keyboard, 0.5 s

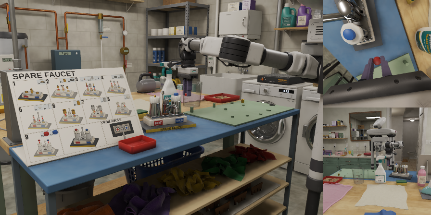R 121 212 1321, 0 100 -1, -42 1 91, 20. Base. Camera 1208, 0 21 98, 100 -1 0

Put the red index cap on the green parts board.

> d77 f64 w58 x20
